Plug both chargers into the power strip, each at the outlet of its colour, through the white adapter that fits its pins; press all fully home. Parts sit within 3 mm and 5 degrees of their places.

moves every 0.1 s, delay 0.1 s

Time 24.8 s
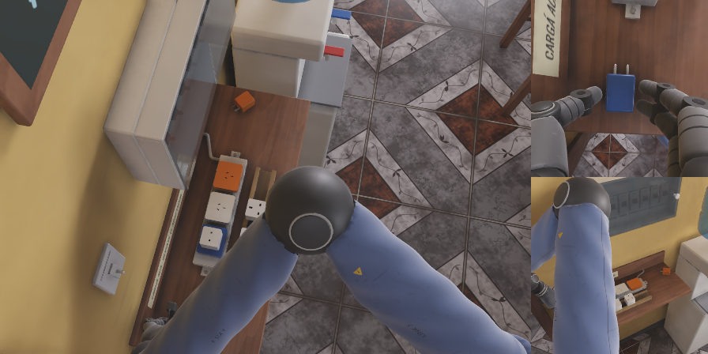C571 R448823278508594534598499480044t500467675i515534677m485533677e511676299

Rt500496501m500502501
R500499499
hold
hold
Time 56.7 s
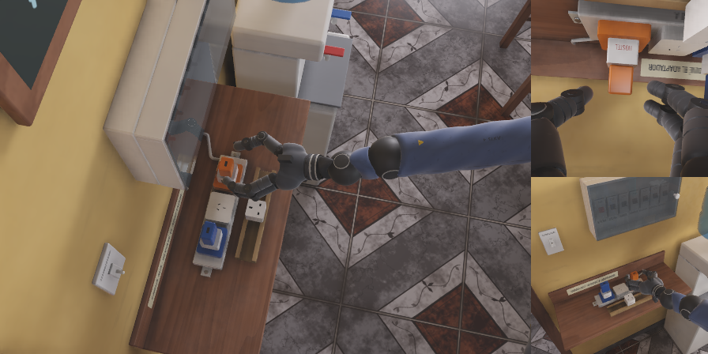C571 R479797367408534517482500402074t500451677i515547678m485547678e665740359

R525471494
R523477495
R518483495
R511488496
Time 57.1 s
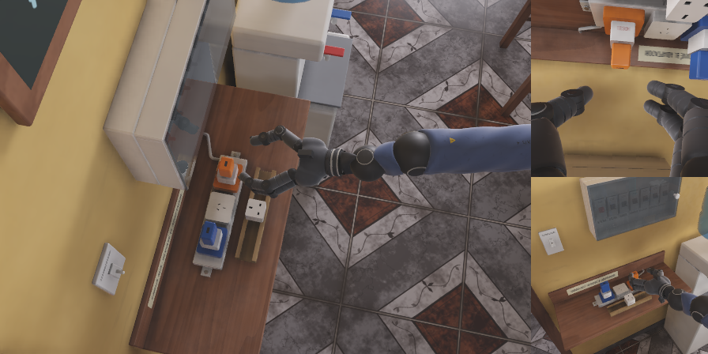C571 R489787365408534517482500402074t500451677i515547678m485547678e677742354

R505494497
hold
hold
hold
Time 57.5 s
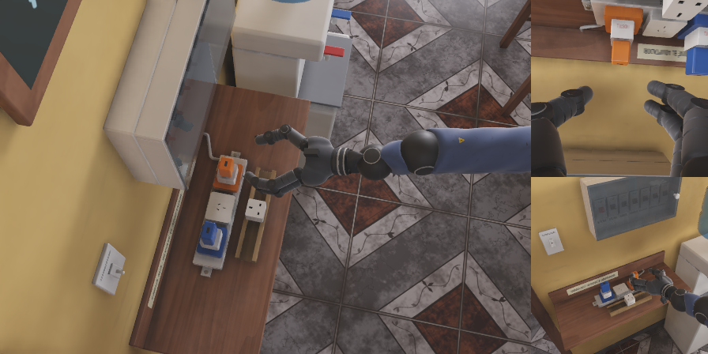C571 R490786365408535516483500402074t500451677i515547678m485547678e679742353

hold
hold
hold
hold
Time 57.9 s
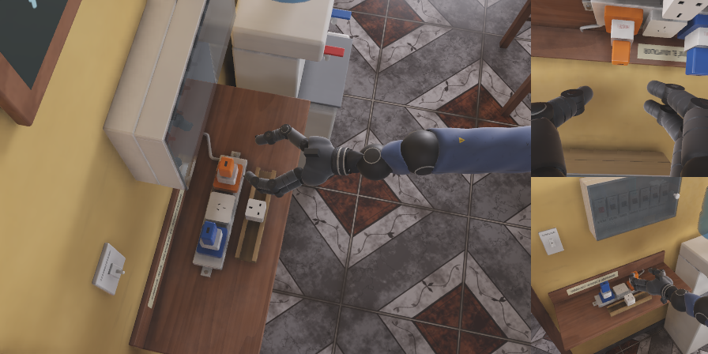C571 R490786365408534516483500402074t500451677i515547678m485547678e679742353

hold
hold
hold
hold
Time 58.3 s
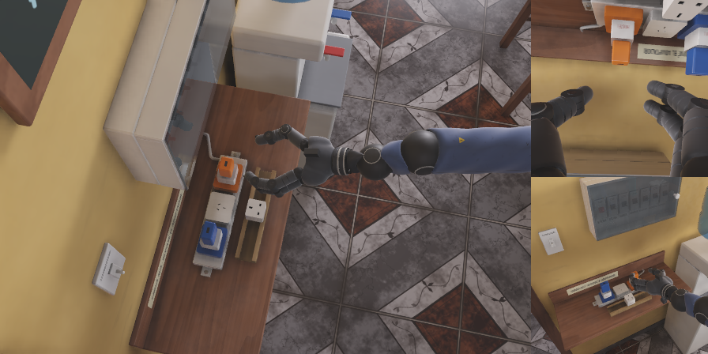C571 R490786365408534516483500402074t500451677i515547678m485547678e679742353

done
